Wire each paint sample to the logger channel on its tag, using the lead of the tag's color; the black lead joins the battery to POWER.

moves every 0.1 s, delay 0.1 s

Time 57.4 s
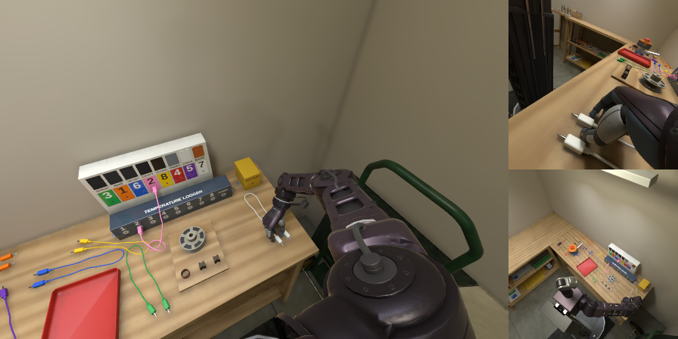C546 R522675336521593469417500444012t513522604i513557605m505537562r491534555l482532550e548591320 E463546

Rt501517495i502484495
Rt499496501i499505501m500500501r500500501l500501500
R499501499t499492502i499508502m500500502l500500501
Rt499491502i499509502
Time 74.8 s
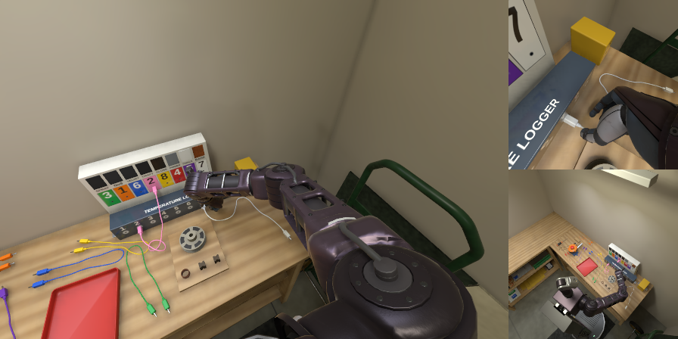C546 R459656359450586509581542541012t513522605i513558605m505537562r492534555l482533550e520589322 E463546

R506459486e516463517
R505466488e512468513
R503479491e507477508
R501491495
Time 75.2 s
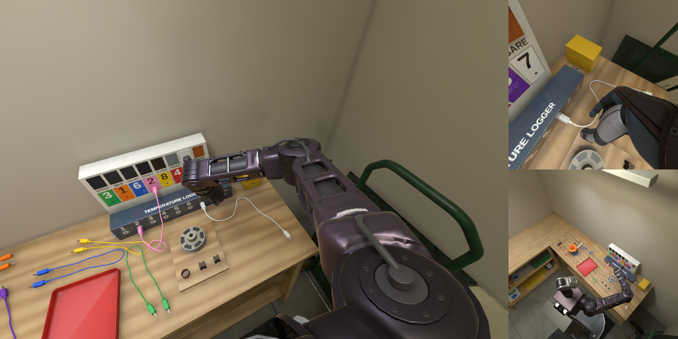C546 R462641354450586509581542541012t513522605i513557605m505537562r492534555l482533550e527576329 E463546

hold
hold
B500500501
B500500508
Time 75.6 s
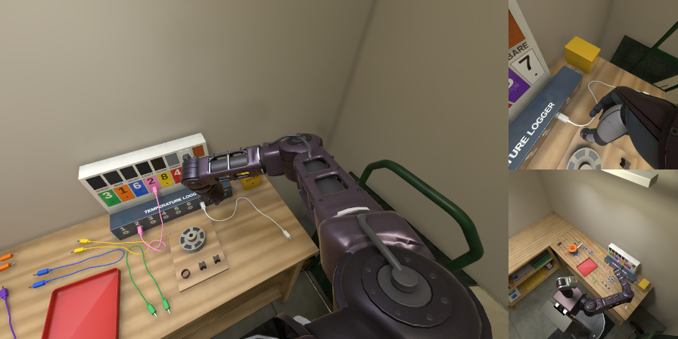C546 R462640354450586508581542541012t513522605i513557605m505537562r492534555l482533550e527574330 E463546

B500500523
B500500539
B500500552
B500500561
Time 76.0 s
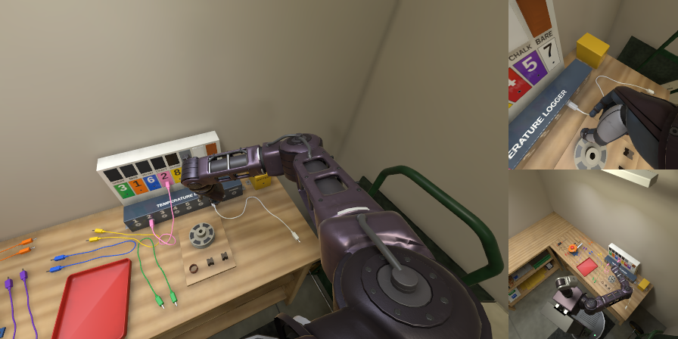C546 R462640354450586508581543541012t513522605i513557605m505537562r492534555l482533550e529574329 E463546

B500500567
B500500569
B500500565
B500501559
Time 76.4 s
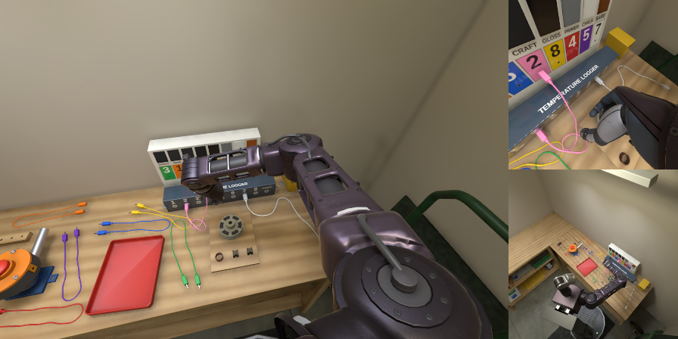C546 R462640354450586508581542541012t513522605i513557605m505537562r492534555l482533550e530574329 E463546

B500501550
B500500535
B500500520
hold
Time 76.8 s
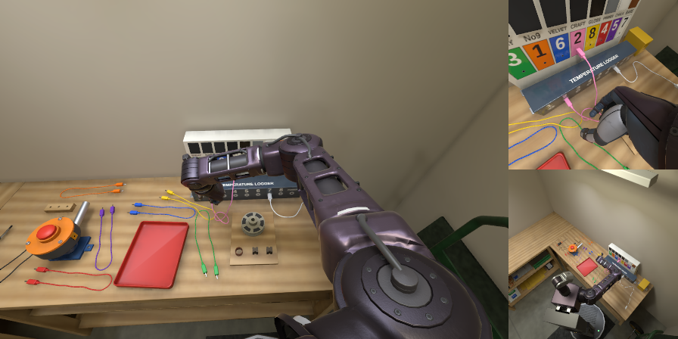C546 R462640354451587508581542541012t513522605i513557605m505537562r492534555l482533550e529574330 E463546

hold
hold
hold
hold
R512500505499500498500e509490503
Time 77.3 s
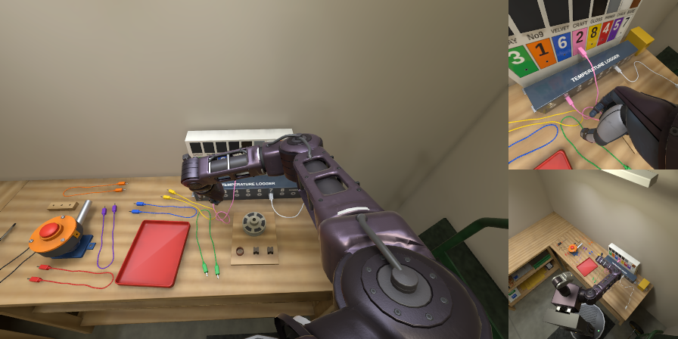C546 R462640354450586508581542541012t513522605i513557605m505537562r492534555l482533550e527574330 E463546

R527500512497499496500e515480506
R539500517495499494500e518473507
R546501519494499493500e519470506
R550502517493499492500e523475503
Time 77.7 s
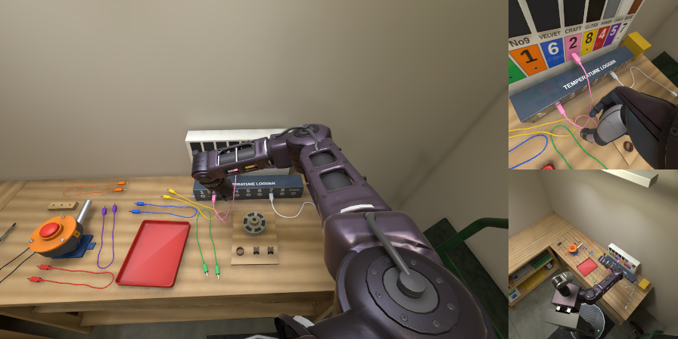C546 R472640358455589505582540540012t513522605i513557605m505537562r492534555l482533550e532568331 E463546

R551503513492499491500e522482501
R552506506492499490500e520488500
R552509501491499490500e522494498
R552511496490500489500e521497497
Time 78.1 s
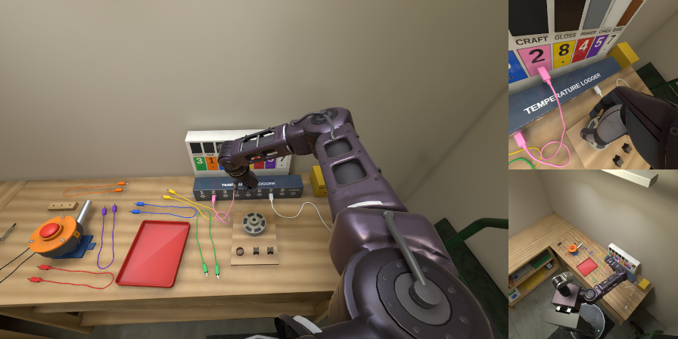C546 R493642364466594494586534537012t513522605i513557605m505537562r492534555l482533550e540560332 E463546

R551512494490500489500
R551512493490500489500
R551513492490501490500
R551513492490501490500
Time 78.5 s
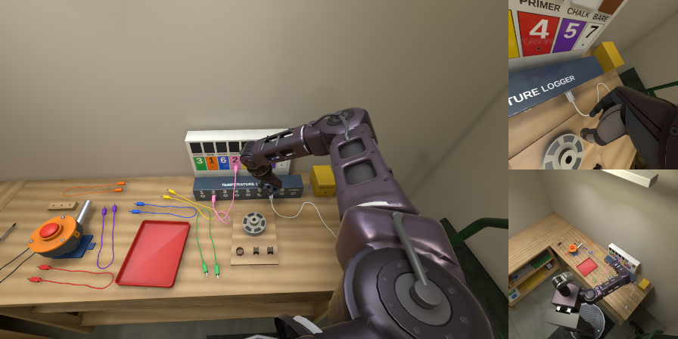C546 R515646361480596480591526533012t513522605i513557605m505537562r492534555l482533550e548561331 E463546

R551513492489501490500
R551513491489501490500
R550513489489501490500
R548514484489502491500
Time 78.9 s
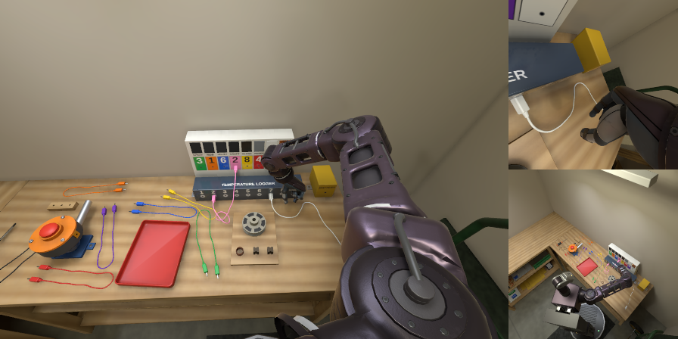C546 R537652358493594465594518528012t513522605i513557605m505537562r492534555l482533550e554564328 E463546

R546515478489502491500e510504495
R541515471490502492500
R537514465491502493500
R534514461492502493500
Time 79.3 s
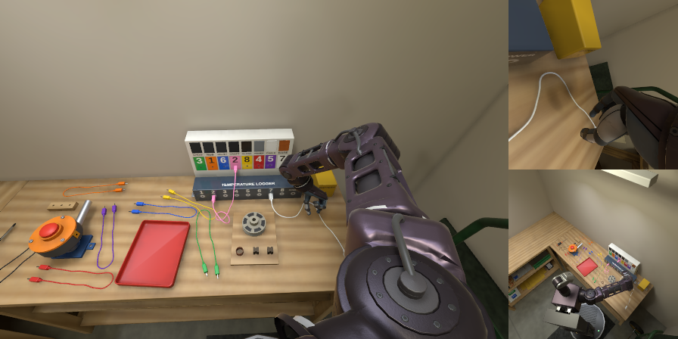C546 R556657349503587451597510524012t513522605i513557605m505537562r492534555l482533550e558567326 E463546

R533515459492502494500
R532515459491502494500
R531515460491503494500
R525512466493502495500
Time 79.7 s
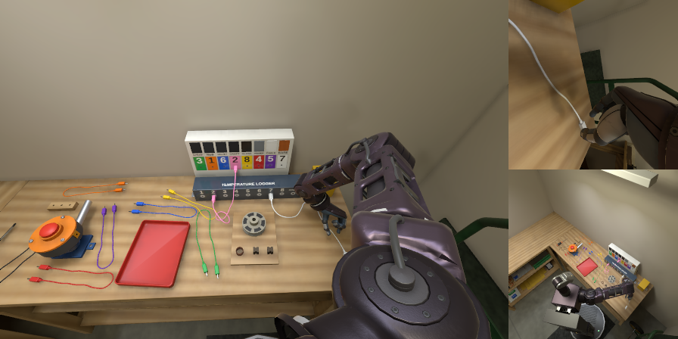C546 R571663332509580441598504520012t513522605i513557605m505537562r492534555l482533550e564570323 E463546

R519509474495501496500
R510505486497501498500
R503503495
R500501499
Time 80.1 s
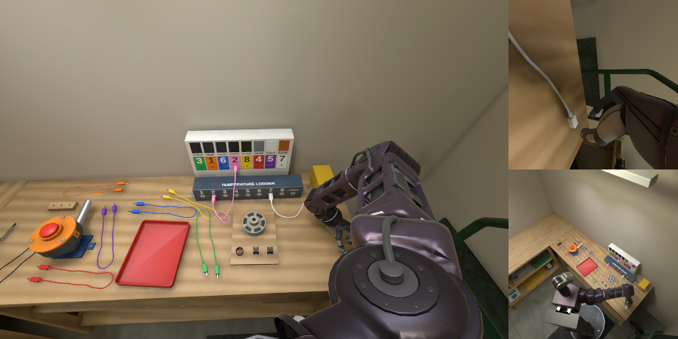C546 R579666321512575434598500517012t513522605i513557605m505537562r492534555l482533550e567573321 E463546

hold
hold
R498511499
R498520499500501500500
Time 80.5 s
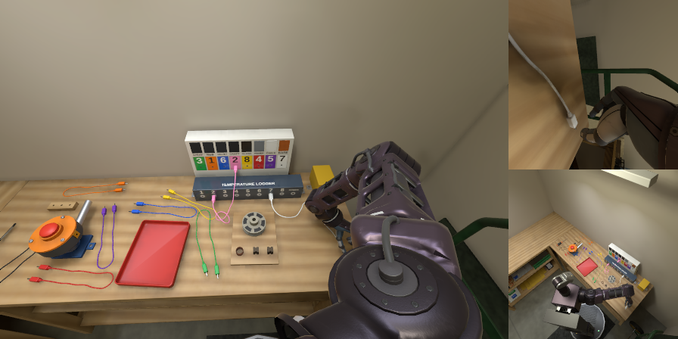C546 R579667321511574434599500517012t513522605i513557605m505537562r492534555l482533550e567573321 E463546

R498521499
R499517500
R499510499
R499504499
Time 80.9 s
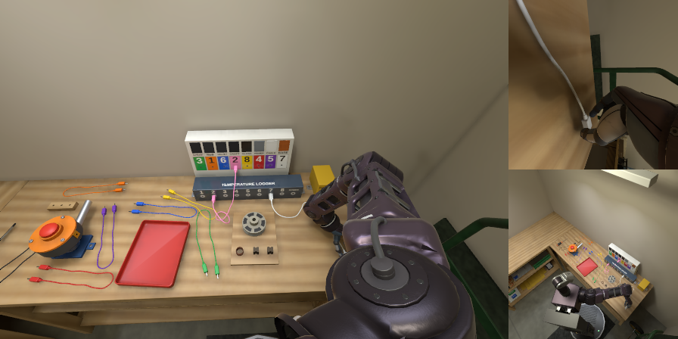C546 R579674321511574434599500516012t513522605i513557605m505537562r492534555l482533550e562580320 E463546

hold
hold
Rt500505500i500495500
hold
Rt500506500i500495500
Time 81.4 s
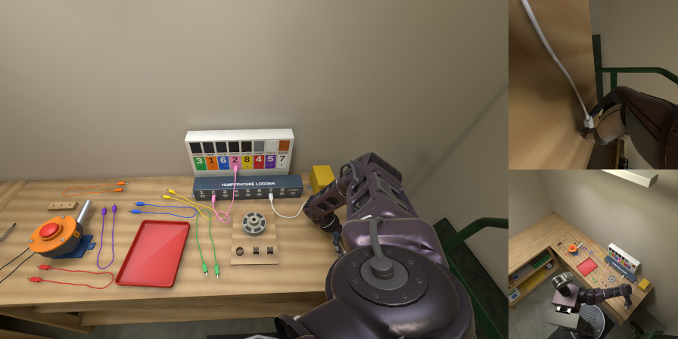C546 R579675321511574434599500516009t513524605i513555605m505537562r492534555l482533550e562580320 E463546

Rt500505500i500495500
Rt500505500i501495500
Rt500501499i500498499
Rt501506498i501494498m500500499
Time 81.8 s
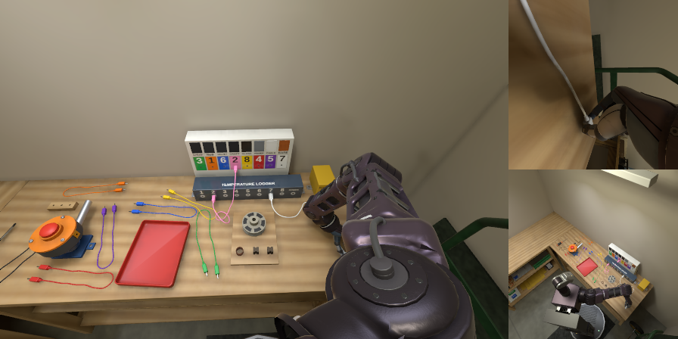C546 R579675321511574434599500516003t513528605i513551606m505537562r492534555l482533550e562580320 E463546

Rt501510496i502490496m500500497r500500498l500500498
Rt501513496i502488496
Rm500500497r500500497l501500498
Rm500500497l501500498
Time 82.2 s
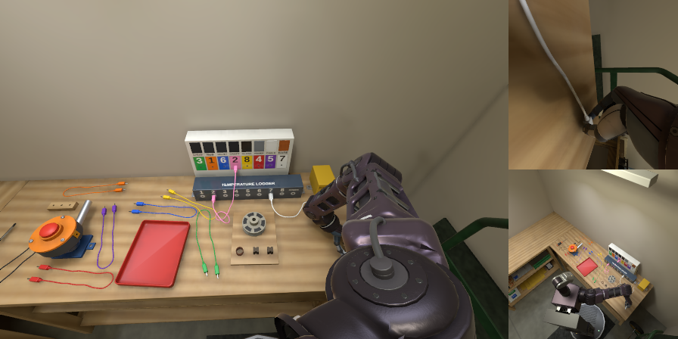C546 R579675321511574434599500516001t513529604i513550605m505537560r492534553l482533548e562580320 E463546

Rt501511496r500500498
Rm500500497r500500498l500500498
hold
Rm500500498r500500498l500500498
R499499500t501513495i502486495m500500498r500500498
R498487502500498500500t502518494i503482493m500500498l500501499
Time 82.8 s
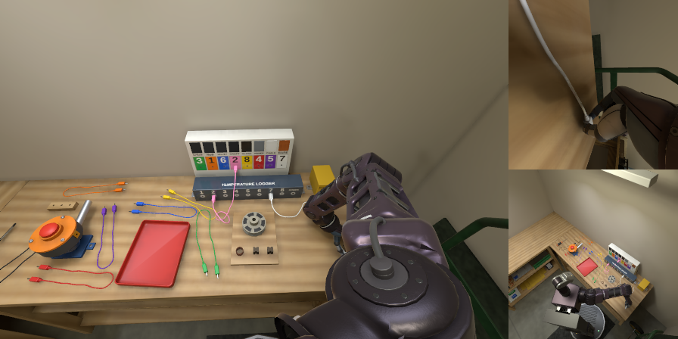C546 R579675321511574434599500516001t513530604i513550605m505537555r492533550l483533545e562580320 E463546

R497475506500494500500t502518493r499501499l500501499
R493476515500485500500i503482492m500501499r499501499
R489485524500477500500t502518493m500501499l500501499e496485507
R486490529500473499500r500501499e490489508
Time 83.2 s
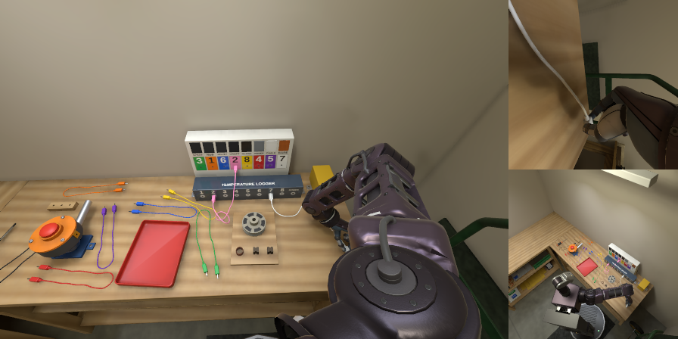C546 R578667324517574436596500526001t513530604i513550605m506537553r492534548l482534544e565574321 E463546

R485492530500472499500e491491507
R486493529500472500500e493492506
R487493529500472500500
R487493528500472500500
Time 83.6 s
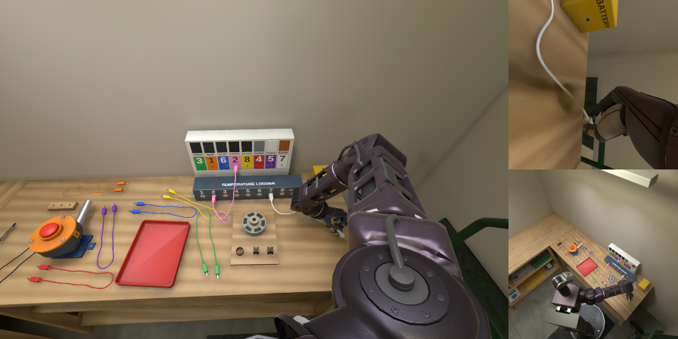C546 R573663337541574447579500562001t513530604i513550605m506538553r492535548l482534543e561571324 E463546

R487493528500472500500
R487492529501472500500
R488492528501472500500
R488493527500472500500e512493496
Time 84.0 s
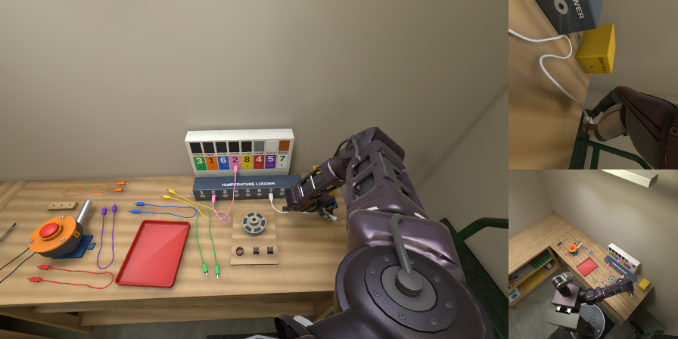C546 R569659350559574468548500588001t513530604i513550605m506538553r492535548l482534543e560568326 E463546

R488493527500472500500e517497493
R488491523501472500500e522497490
R487490519501471500500e524494489
R485489513500471501500e526494487
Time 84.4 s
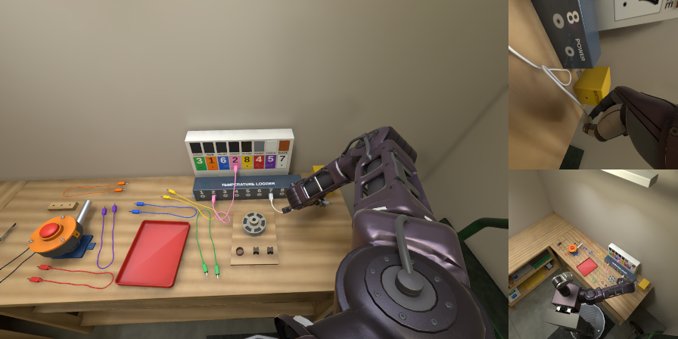C546 R564656362567574493510500600001t513530604i513550605m506538553r492535548l482534543e565567324 E463546

R484488507500472500500e527494485
R484486502501472500500e528492483
R483485500501472500500e526491483
R483485498500472500500
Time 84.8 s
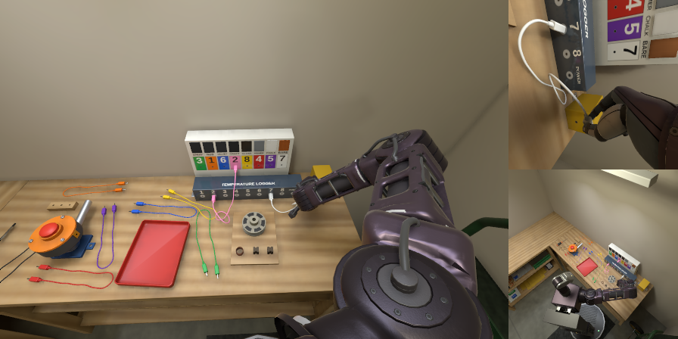C546 R557651367564574521469500595001t513530604i513550605m506538553r492535548l482534543e574564318 E463546

R483486498500472500500
R483486499500472501500
R483487500500472501500
R483489503500472500500
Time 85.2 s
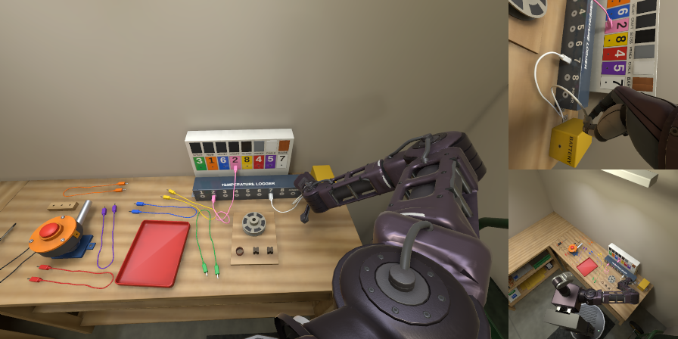C546 R550644367550574544434500575001t513530604i513550605m506538553r492535548l482534543e583560312 E463546

R482491508500472500500
R480494513500472501500
R479497516500472501500
R483499514500478500500
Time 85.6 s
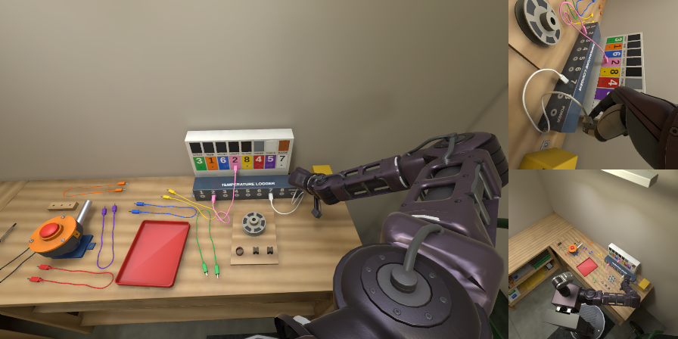C546 R541640371529574561410500543001t513530604i513550605m506538553r492535548l482534543e587558309 E463546

R487501511500484500500
R489501509500488500500t503519493r500501499l500501500
R489500508500489501500
R490500508500489501500
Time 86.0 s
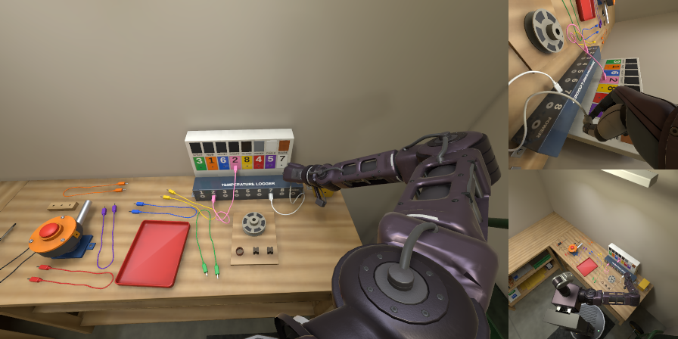C546 R535640376512574566402500518001t513530604i513550605m506538553r492535547l482535543e585559311 E463546

R493503508500491500500
R495505508500493499500
R494504508500494500500
R494504507500494500500
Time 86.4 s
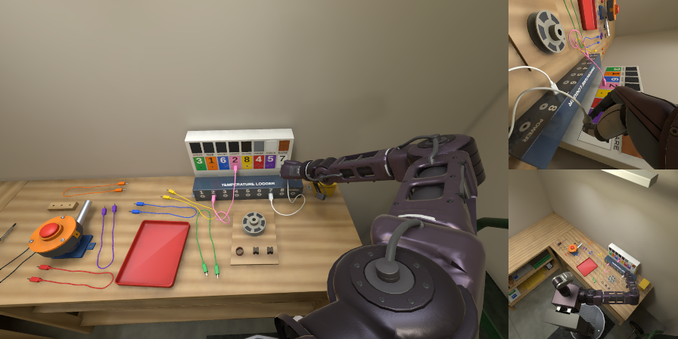C546 R532640380503574567400500505001t513530604i513550605m506538553r492536547l482535543e582562313 E463546

R493504506500494500500
R494505506500495500500
R496509509500497500500
R497513510
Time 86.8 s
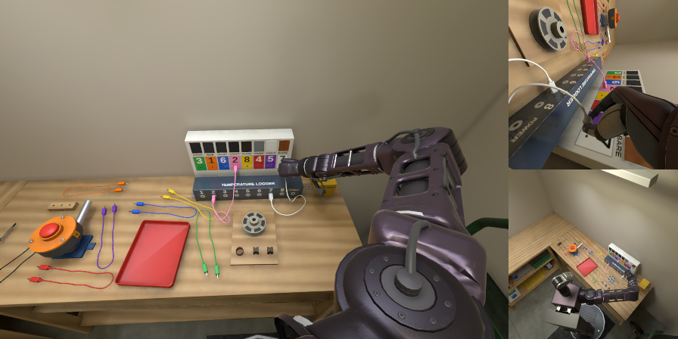C546 R530642384498574567400500497001t513530604i513550605m506538553r492536547l482535543e577561317 E463546

R498510507
hold
R500501499
hold
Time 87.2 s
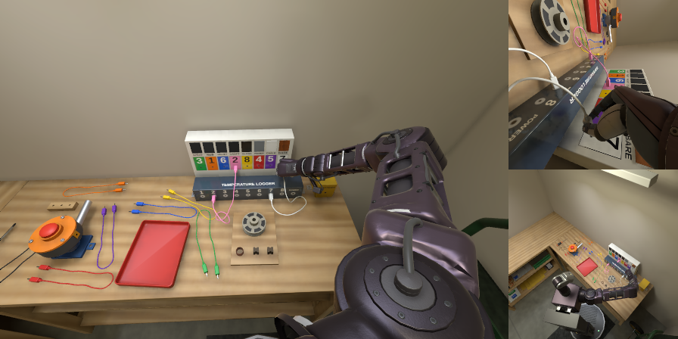C546 R530645387497574567400500496001t513530604i513550605m506538553r492536547l482535543e573563319 E463546

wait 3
R499501499
hold
hold
R498501498
hold
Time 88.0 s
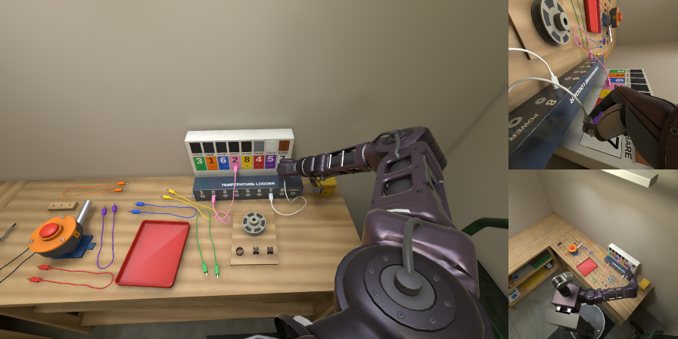C546 R530645387497574567400500496001t513530604i513550605m506538553r492536547l482535543e573563320 E463546

hold
R500501499
hold
R500501500500501500500
R500500502500503500500
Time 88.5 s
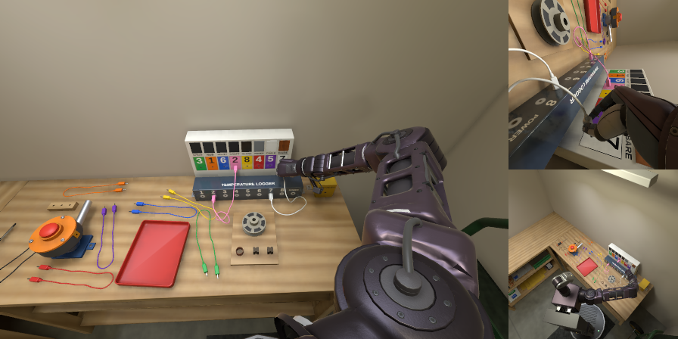C546 R529645387497574567400500496001t513530604i513550605m506538553r492536547l482535543e573564320 E463546

R500500502
R499500502
R499501502
R499501503
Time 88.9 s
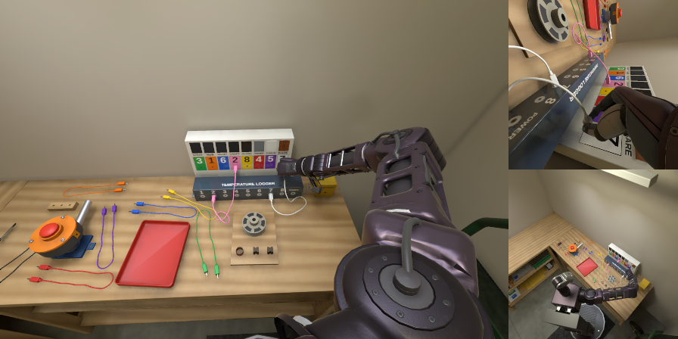C546 R530645388499574567400500499001t513530604i513550605m506538553r492536547l482535543e572564320 E463546

R499501504
R498501504
R498502503
hold
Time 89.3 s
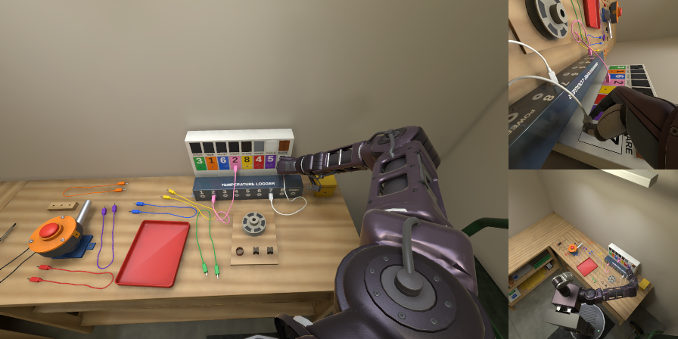C546 R530645390499574567400499499001t514530604i513550605m506538553r492536547l482535543e571564321 E463546

hold
R500501501
hold
R499501501
